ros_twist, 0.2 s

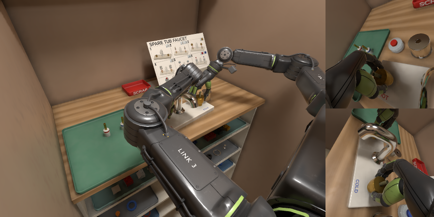R 513 -271 63, -1 0 -100, 47 88 0, 35, tips 15 22 124, 24 71 125, 6 72 125, -10 43 56, -22 42 51. L 538 -41 67, 0 0 -100, -78 -62 0, 35, tips 12 -21 124, 24 -71 125, 5 -70 125, -10 -42 56, -22 -42 51. Base. Camera 112 354 505, 60 -56 -57, -69 -72 -1

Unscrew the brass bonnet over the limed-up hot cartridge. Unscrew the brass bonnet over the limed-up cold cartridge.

right_twist: {linear: {x: 0.000, y: 0.000, z: 0.000}, angular: {x: 0.03, y: 0.02, z: 1.30}}
right_gripper: {position: 0.020}
right_thumb: {thumb_x: 0.000, thumb_y: 0.000, thumb_z: 0.000}
right_index: {index_x: 0.000, index_y: 0.000, index_z: 0.000}
right_middle: {middle_x: 0.000, middle_y: 0.000, middle_z: 0.000}
right_ring: {ring_x: 0.000, ring_y: 0.000, ring_z: 0.000}
right_little: {little_x: 0.000, little_y: 0.000, little_z: 0.000}
left_twist: {linear: {x: -0.001, y: -0.003, z: -0.003}, angular: {x: -0.01, y: 0.02, z: 1.32}}
left_gripper: {position: 0.020}
left_thumb: {thumb_x: 0.000, thumb_y: 0.000, thumb_z: 0.000}
left_index: {index_x: 0.000, index_y: 0.000, index_z: 0.000}
left_middle: {middle_x: 0.000, middle_y: 0.000, middle_z: 0.000}
left_ring: {ring_x: 0.000, ring_y: 0.000, ring_z: 0.000}
left_little: {little_x: 0.000, little_y: 0.000, little_z: 0.000}
cmd_vel: {linear: {x: 0.000, y: 0.000}, angular: {z: 0.00}}
